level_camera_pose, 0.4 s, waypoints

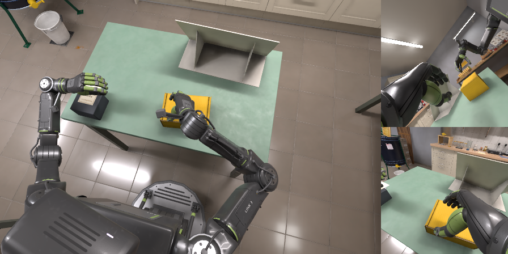R -107 735 341, -49 86 13, 14 -7 99, 70, tips 15 4 124, 21 89 125, 4 89 125, -12 90 122, -27 91 108. L -393 745 427, 86 51 2, -51 85 14, 28, tips 15 -25 124, 21 -68 126, 4 -68 125, -13 -68 122, -27 -71 109. Base. Camera 909, -4 94 34, 100 4 0
R473684335451586513514493599070t500500500i500500500m500500500r500500500l500500500 L402686357586551502449585514028t500500500i500500500m500500500r500500500l500500500 B500500500

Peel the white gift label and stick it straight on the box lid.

B479542461
